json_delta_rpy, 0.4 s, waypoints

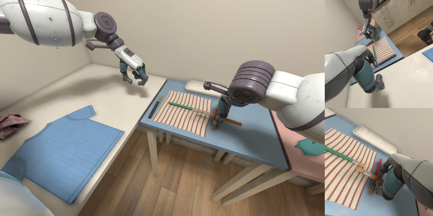R 678 -31 38, -12 0 -99, 99 -6 -12, 1, tips 24 41 133, 27 71 136, 9 56 79. L 653 380 111, 0 1 -100, -13 99 1, 16, tips 24 -33 133, 26 -84 135, 9 -54 93. Base. Camera 249 36 441, 65 32 -69, 44 -90 0

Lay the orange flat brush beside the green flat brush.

{"right": {"position": {"x": 34.7, "y": 115.3, "z": -0.7}, "rotation": {"roll": 0.1, "pitch": 5.0, "yaw": 2.3}, "grip": 0.00, "thumb": {"thumb_x": 0.9, "thumb_y": 5.5, "thumb_z": -2.0}, "index": {"index_x": 0.9, "index_y": -5.5, "index_z": -2.5}, "middle": {"middle_x": 0.0, "middle_y": 0.1, "middle_z": -0.1}}, "left": {"position": {"x": 0.0, "y": 0.2, "z": -0.5}, "rotation": {"roll": -0.1, "pitch": 0.0, "yaw": 0.0}, "thumb": {"thumb_x": -0.3, "thumb_y": 0.6, "thumb_z": 0.1}, "index": {"index_x": 0.0, "index_y": -0.7, "index_z": 0.0}, "middle": {"middle_x": -0.5, "middle_y": 0.0, "middle_z": -0.1}}}
